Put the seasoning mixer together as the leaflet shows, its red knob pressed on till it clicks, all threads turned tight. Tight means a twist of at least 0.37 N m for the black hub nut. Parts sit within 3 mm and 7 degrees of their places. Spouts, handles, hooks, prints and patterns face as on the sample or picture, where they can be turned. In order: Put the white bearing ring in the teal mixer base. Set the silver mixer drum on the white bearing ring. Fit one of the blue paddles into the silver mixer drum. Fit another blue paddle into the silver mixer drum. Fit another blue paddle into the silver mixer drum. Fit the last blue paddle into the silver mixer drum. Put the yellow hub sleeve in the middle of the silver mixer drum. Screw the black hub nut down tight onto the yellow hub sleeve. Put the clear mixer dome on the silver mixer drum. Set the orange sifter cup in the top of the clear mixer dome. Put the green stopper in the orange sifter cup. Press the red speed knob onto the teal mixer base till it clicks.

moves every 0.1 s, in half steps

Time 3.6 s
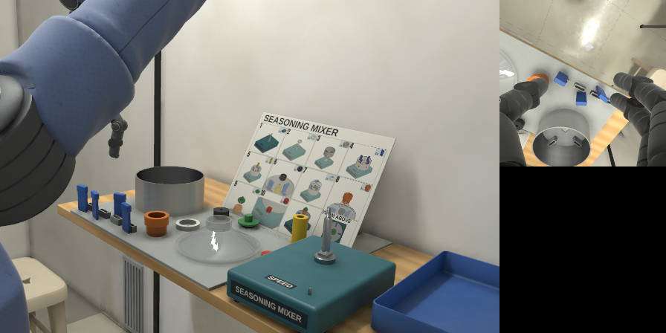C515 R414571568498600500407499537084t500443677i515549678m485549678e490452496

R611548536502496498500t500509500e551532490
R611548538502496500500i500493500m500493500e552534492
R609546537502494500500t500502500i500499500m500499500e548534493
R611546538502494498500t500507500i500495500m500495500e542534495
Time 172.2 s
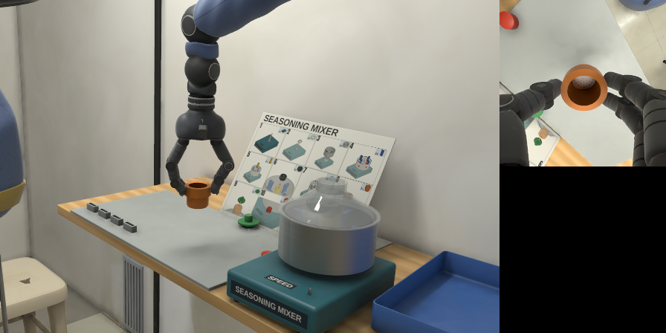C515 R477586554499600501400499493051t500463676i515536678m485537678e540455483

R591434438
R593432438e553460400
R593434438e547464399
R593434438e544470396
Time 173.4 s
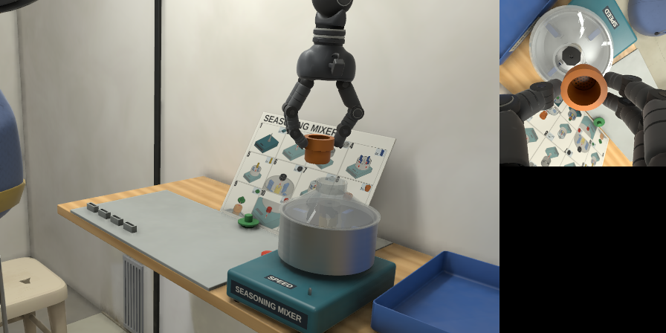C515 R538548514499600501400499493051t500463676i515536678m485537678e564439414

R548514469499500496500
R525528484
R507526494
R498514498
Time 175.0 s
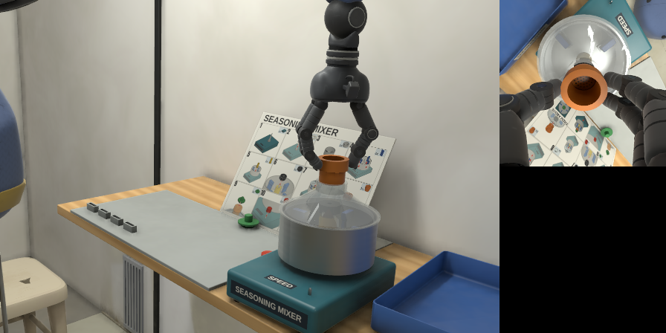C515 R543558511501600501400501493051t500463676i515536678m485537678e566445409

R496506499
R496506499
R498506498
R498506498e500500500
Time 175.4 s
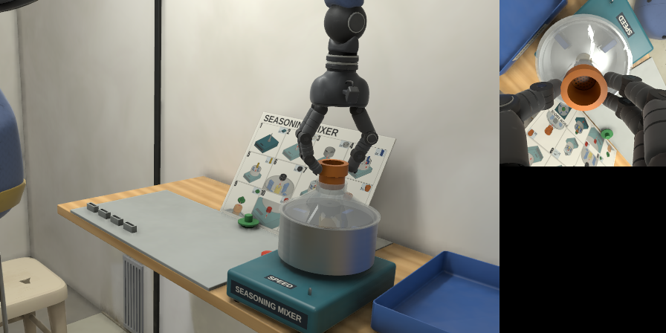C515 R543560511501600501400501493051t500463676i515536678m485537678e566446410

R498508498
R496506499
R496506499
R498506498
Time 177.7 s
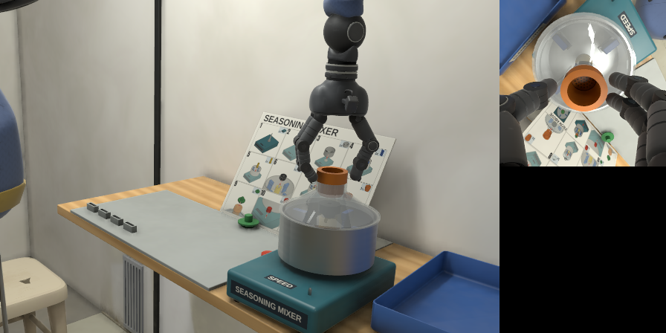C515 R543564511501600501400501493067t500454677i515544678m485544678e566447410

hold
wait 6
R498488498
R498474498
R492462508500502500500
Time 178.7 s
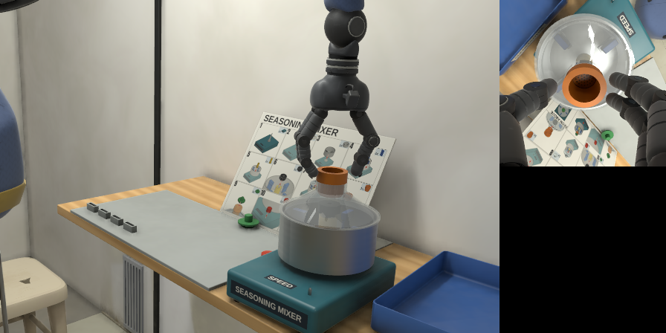C515 R543561511501600501400501493067t500454677i515544678m485544678e566446410

R483458526500506500500
R473474551498510500500
R462506578498516500500e485490589
R456538594500520500500e480504611
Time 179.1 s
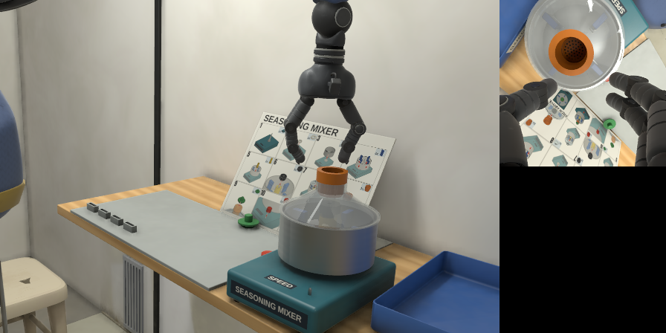C515 R537559524500600500400500503067t500454677i515544678m485544678e564442422

R452552603500520500500
R450558604502522500500
R449560602502522500500
R449560602502522500500e466536610
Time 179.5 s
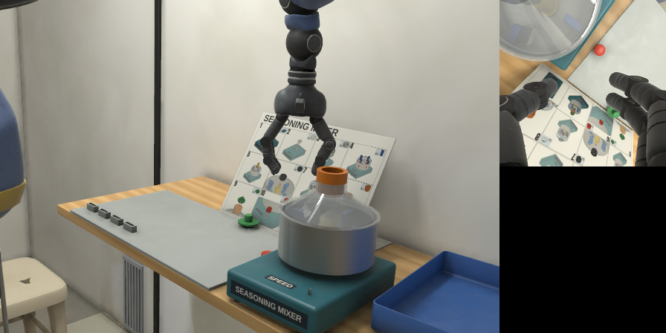C515 R527572547500600499402500519067t500454677i515544678m485544678e558447448

R450560604502522500500e460544612
R450562606504522499500e456550606
R450562604504522499500e451550601
R451560601502522500500
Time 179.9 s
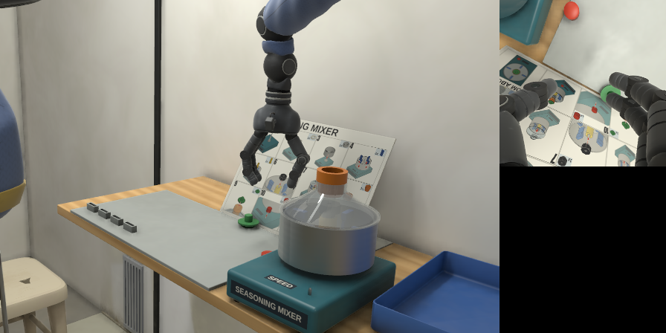C515 R516586571500600499406500535067t500454677i515544678m485544678e547456473

R450562606502522500500
R453560599502522500500
R458558587504518499500
R469550564504514499500e452548558
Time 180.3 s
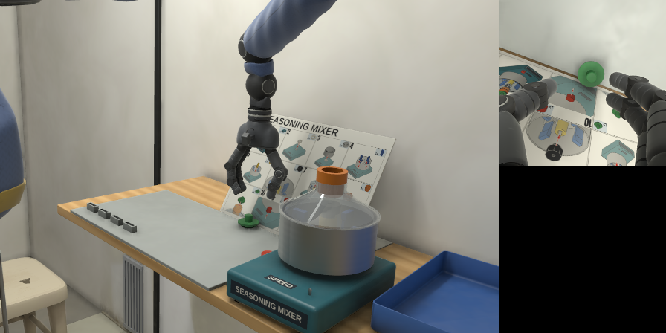C515 R507600591499600499413500549067t500454677i515544678m485544678e533469493

R482538537
R493520514504504499500
R497506503
hold
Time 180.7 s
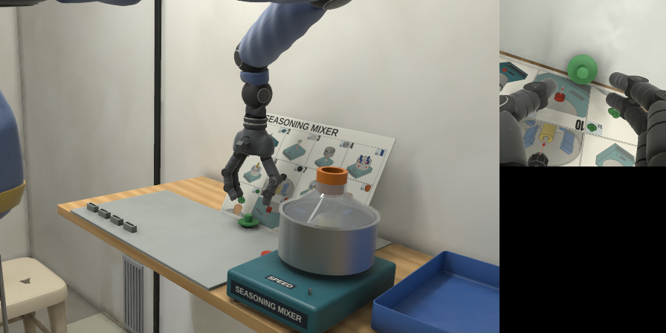C515 R506604595499600500414499551067t500454677i515544678m485544678e529473498

R498498498
hold
hold
R498502498t500504500i500496500m500496500
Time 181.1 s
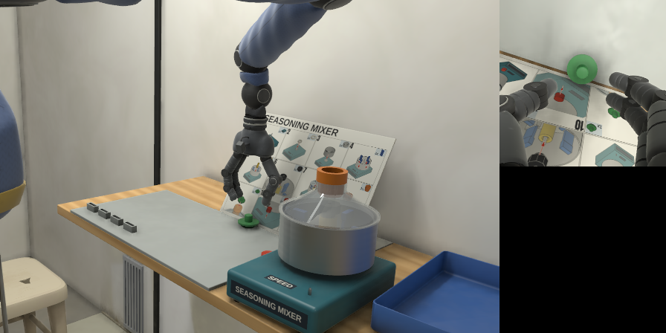C515 R506604595499600500414499551067t500454677i515544678m485544678e529473498

R498508498t500505500i500495500m500495500
R498516498t500505500i500495500m500495500
R498520498t500505500i500495500m500495500
R498520498t500505500i500495500m500495500
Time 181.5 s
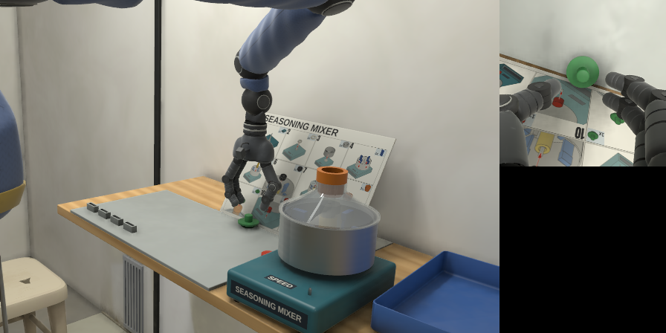C515 R506609595499600500414499551056t500460677i515538678m485538678e529476498

R498520498t500505500i500495500m500495500
R498520498t500505500i500495500m500495500
R498518498t500505500i500495500m500495500
R498514498t500505500i500495500m500495500
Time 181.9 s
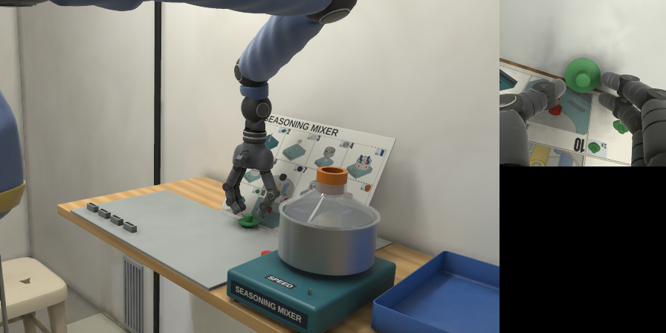C515 R506613595499600500414499551044t500467677i515532678m485532678e529479499

R498512498t500505500i500495500m500495500
R498508498t500505500i500495500m500495500
R498502498t500505500i500495500m500495500
Rt500505500i500495500m500495500
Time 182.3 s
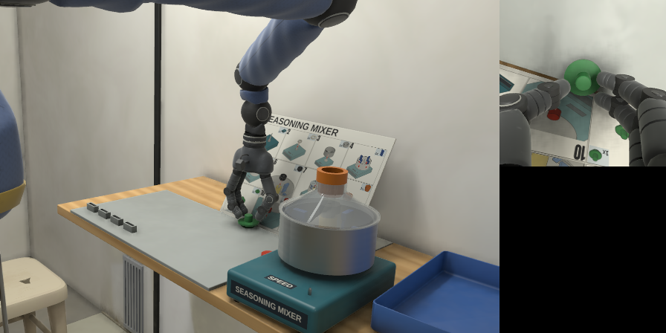C515 R506615595499600500414499551032t500473677i515527678m485527678e528481499

Rt500505500i500495500m500495500
Rt500505500i500495500m500495500
Rt500505500i500495500m500495500
Rt500505500i500495500m500495500
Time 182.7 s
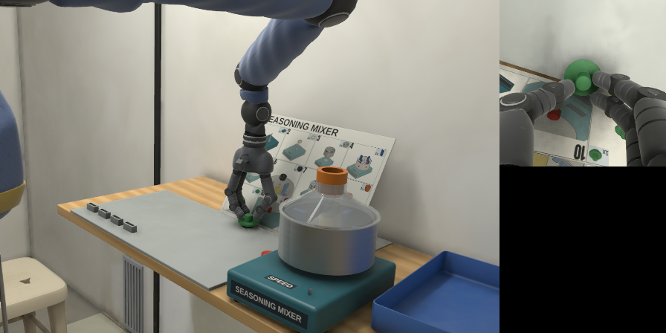C515 R506615595499600500414499551020t500479677i515521678m485521678e528481499

Rt500505500i500495500m500495500
Rt500505500i500495500m500495500
Rt500499500i500500499m500495500
Rt500499500m500495500
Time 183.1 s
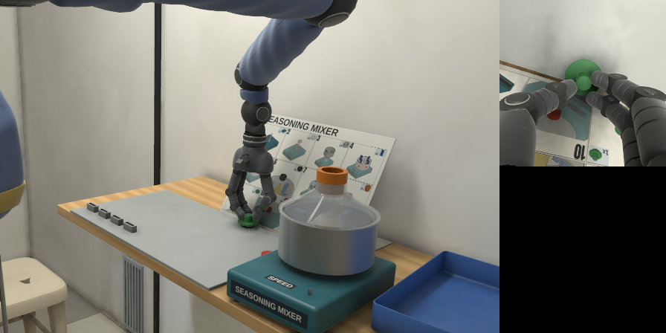C515 R506615595499600500414499551015t500480677i515520678m485515678e528480499

Rm500495500
Rm500495500
Ri500501501m500495500
Rt500502499m500499499
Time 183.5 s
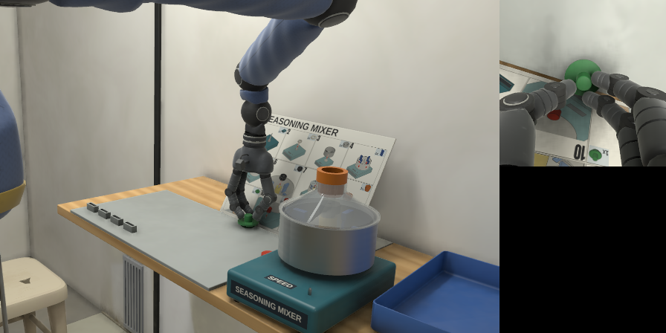C515 R506615595499600500414499551013t500480677i515521678m485510678e528481499

Rt500506498i500497499m500497498
Rt500510496i500493497m500495497
Rt500511496i500491497m500493497
Ri500491497
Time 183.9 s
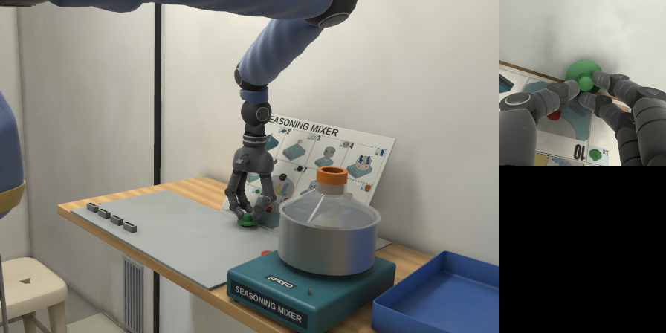C515 R506615595499600500414499551006t500485675i515521678m485504675e528481499

Rm500497499
R498498498t500507498i500490497
Ri500489497
hold
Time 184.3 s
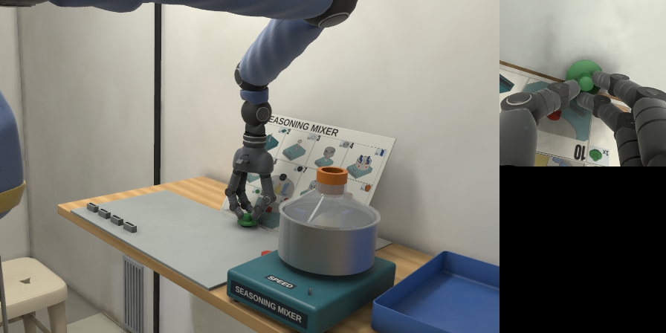C515 R506615595499600500414499551005t500485676i515521678m485503675e528481499

R498490498
R498476498
R500452492500498500500
R507424478498496500500e518452481
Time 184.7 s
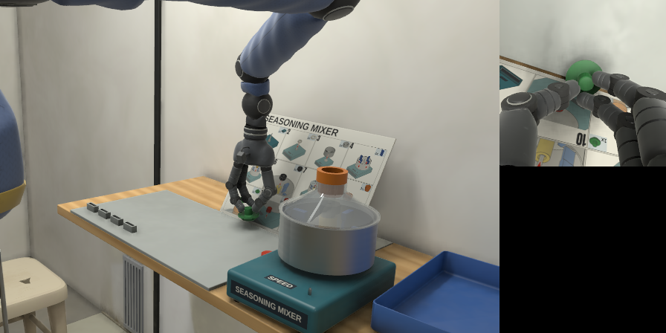C515 R506609593499600500414499550005t500485676i515521678m485503675e530478497

R517408457498494500500e531434464
R529402436498490500500
R537408418498486502500
R541416409498486502500
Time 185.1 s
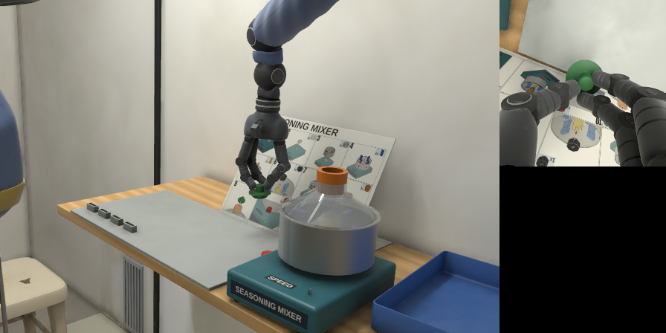C515 R513589579499600500410499543005t500485676i515521678m485503675e540463484

R542420404498486502500
R543424402497484503500e549450409
R541426402497482503500
R541424402497484503500
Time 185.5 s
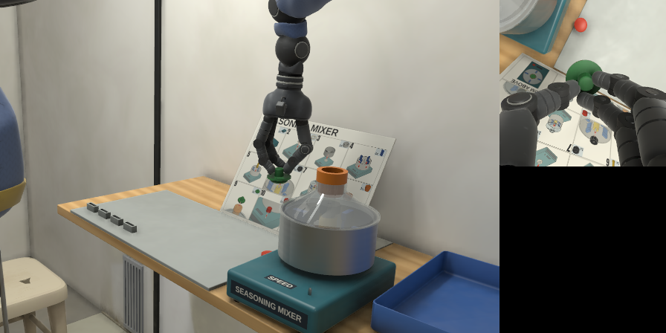C515 R523573558497600500405497532004t500485676i515521678m485503675e552451462

R543424402497484503500
R543424402497484503500e532464398
R543424400497484503500e526468400
R543424402497484503500i500488496m500499500e522472399
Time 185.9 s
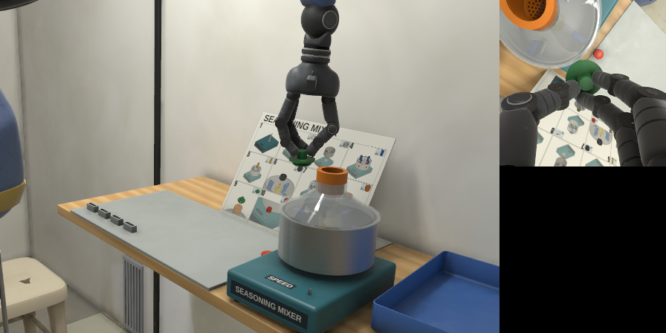C515 R533557536495600499402496521004t500485676i515521678m485503675e560443438

R541428402498484502500e520478397
R542436404498484502500
R538460414497486503500e510488418
R530494434496488501500e502482444
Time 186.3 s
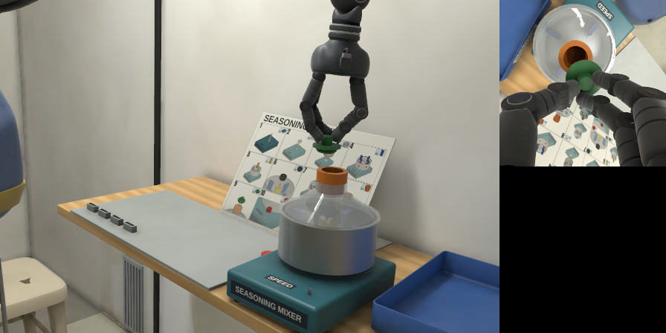C515 R542546517494600499401494510004t500485676i515521678m485502675e564439416

R517516457e502496471
R506526480498496500500e504510489
R501524496
hold
